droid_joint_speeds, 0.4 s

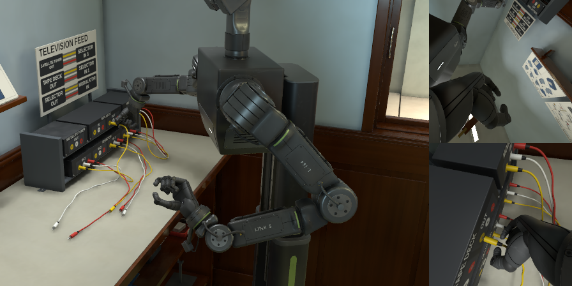R joints -22 63 30 53 79 -56 91, 327 -743 139, 77 25 -59, -36 -61 -71, 10, tips 14 23 91, 15 56 92, 5 36 62, -8 34 55, -18 33 50. L joints -49 10 1 126 -24 58 -43, 285 155 291, 91 3 41, 17 89 -43, 11, tips 14 -23 91, 14 -56 92, 6 -37 63, -8 -34 56, -18 -33 50. Torso joints 841. Base. Camera 421 1407 892, -21 -91 -36, -98 21 3

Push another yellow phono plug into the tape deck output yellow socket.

[-0.01, 0.00, 0.00, 0.00, 0.01, 0.00, 0.00, 0.88, 0.000, 0.003, 0.000, 0.000, 0.000, 0.000, 0.000, 0.000, 0.000, 0.000, 0.000, 0.000, 0.000, 0.000, 0.000, 0.00, 0.00, 0.00, 0.00, 0.00, 0.00, 0.00, 0.87, 0.000, 0.000, 0.000, 0.000, 0.000, 0.000, 0.000, 0.000, 0.000, 0.000, 0.000, 0.000, 0.000, 0.000, 0.000, 0.000, 0.000, 0.000, 0.000]
